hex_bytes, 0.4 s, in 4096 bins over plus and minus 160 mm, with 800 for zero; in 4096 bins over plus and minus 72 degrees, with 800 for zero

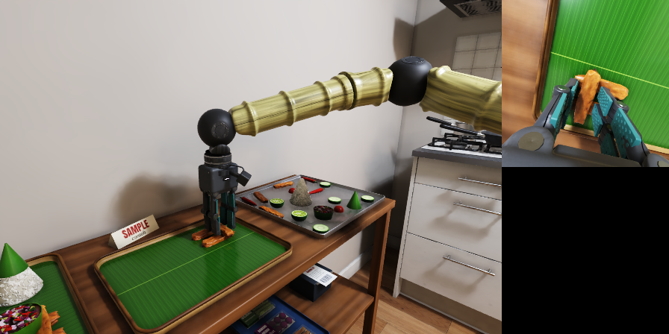R -77 307 625, 0 100 0, -73 0 -68, 34. Camera 1195, 0 26 97, 100 0 0

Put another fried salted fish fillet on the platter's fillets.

75F62F6147FE80082B92C
